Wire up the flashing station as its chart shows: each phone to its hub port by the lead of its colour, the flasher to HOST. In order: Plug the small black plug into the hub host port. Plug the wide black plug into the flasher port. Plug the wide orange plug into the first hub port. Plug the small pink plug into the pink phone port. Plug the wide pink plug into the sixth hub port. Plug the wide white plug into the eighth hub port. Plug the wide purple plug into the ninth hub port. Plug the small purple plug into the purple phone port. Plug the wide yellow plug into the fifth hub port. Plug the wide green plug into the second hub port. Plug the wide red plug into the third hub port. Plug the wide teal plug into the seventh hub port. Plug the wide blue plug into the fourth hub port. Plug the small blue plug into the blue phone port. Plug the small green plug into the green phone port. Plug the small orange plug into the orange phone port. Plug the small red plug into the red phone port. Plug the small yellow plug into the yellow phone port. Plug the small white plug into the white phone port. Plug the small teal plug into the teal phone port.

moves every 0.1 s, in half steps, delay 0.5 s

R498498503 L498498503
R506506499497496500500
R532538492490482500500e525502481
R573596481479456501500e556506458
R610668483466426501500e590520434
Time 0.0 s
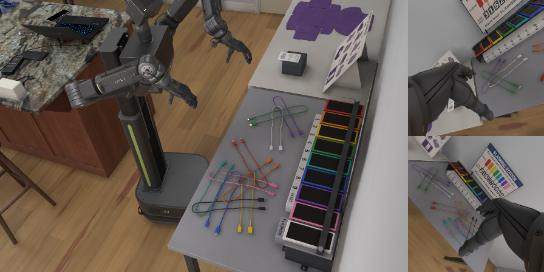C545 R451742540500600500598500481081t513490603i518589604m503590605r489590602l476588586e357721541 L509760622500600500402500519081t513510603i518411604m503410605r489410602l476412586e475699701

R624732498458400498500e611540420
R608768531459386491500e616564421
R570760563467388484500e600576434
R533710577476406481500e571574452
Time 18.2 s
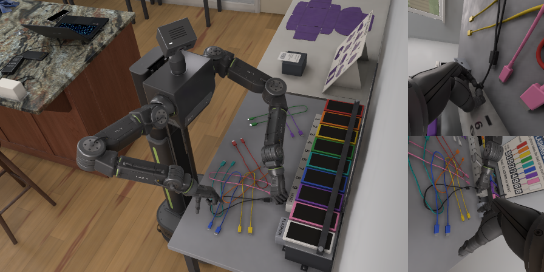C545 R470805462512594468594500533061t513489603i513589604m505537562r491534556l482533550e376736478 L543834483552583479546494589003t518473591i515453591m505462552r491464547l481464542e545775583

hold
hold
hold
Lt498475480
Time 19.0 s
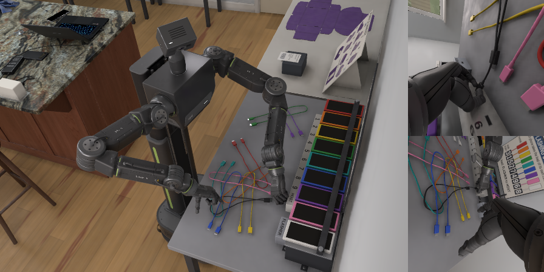C545 R470805462512594468594500533061t513489603i513589604m505537562r491534556l482533550e376736478 L543834483551583477545496589003t518473591i515453591m505462552r491464547l481464542e545774583

L512492497517498491500
hold
L511498499496500502500
L509502502470500512500
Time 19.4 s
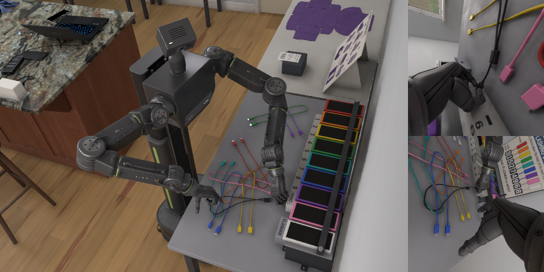C545 R470805462512594468594500533061t513489603i513589604m505537562r491534556l482533550e376736478 L543834483553583480544493589003t518472591i515452591m505462552r491464547l481464542e544773582

L510506503458500518500t498475480i506524480
L508506503466500514500
L509504502484500508500
L508502499500500500500
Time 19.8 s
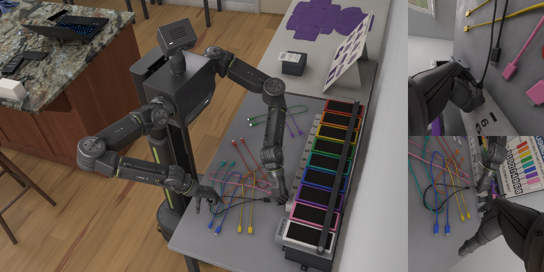C545 R470805462511594468594500533061t513489603i513589604m505537562r491534556l482533550e376736478 L544833482555582486543486589003t517472591i515452592m505462552r491464547l481464542e543771579

L510500497508500496500t499476481i506525478
hold
hold
hold
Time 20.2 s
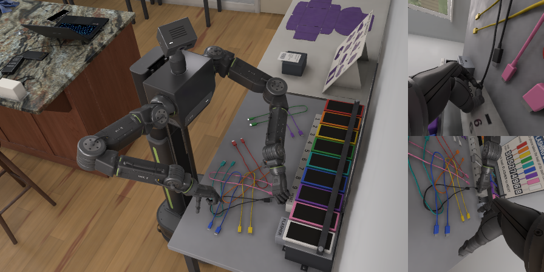C545 R470805462512594468594500533061t513489603i513589604m505537562r491534556l482533550e376736478 L544833483549582471543505590003t515472590i515452592m505462552r491464547l481464542e546777586

L508500499
hold
Lt501480487i504521483
L507500501t499492496i501509495
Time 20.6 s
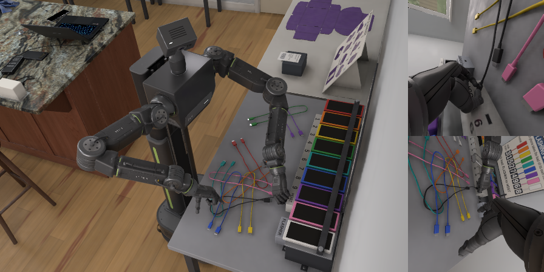C545 R470805462511594468594500533061t513489603i513589604m505537562r491534556l482533550e376736478 L544833483550583474543502590002t514472590i516452592m505462552r491464547l481464542e545776584

L504498501t500501500i500499500
L502498504
L498500506t500502500i500497500
L487502510500498500500t500503500i500497500
L477504513t500505500i499494500m500500501r500500501l500500501
